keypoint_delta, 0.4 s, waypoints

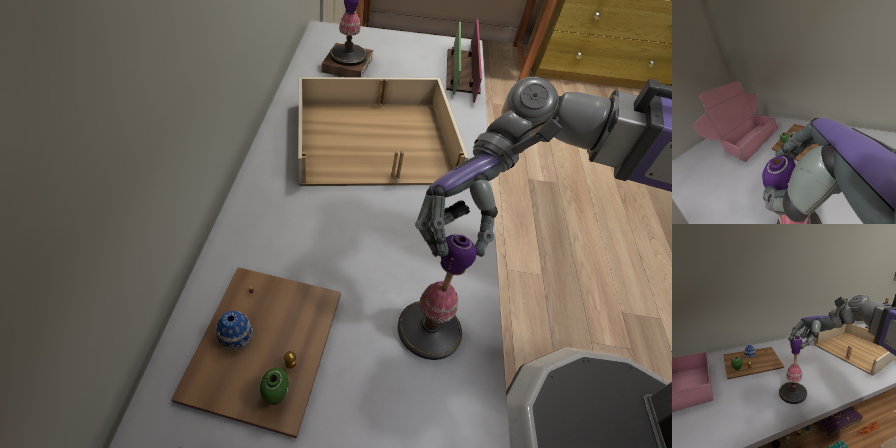R 186 501 410, 2 65 -76, -100 -1 -4, 40, tips 16 17 122, 24 70 123, 6 73 123, -8 29 64, -17 31 56. Camera 730, 3 75 67, 100 -4 0

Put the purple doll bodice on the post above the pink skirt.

R500544499486501500516501501t500511498i499496500m500493498r500500500l500500500
